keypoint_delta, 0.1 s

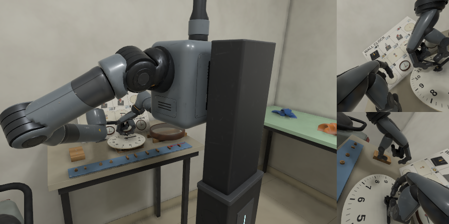R -221 422 1024, 1 100 0, -100 1 2, 0, tips 17 33 108, 25 55 109, 6 45 65, -13 42 58. L -338 394 959, -14 92 36, 35 39 -85, 26, tips 17 -17 108, 27 -75 109, 6 -43 74, -13 -40 67. Base. Camera 483, 0 27 96, 100 -1 0

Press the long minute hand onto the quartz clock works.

R501503499499500501499500502t501505498i500496498m500500500r500499501 L500500500502502496499498504t500501500i500500500m500500500r500500500 B500500500
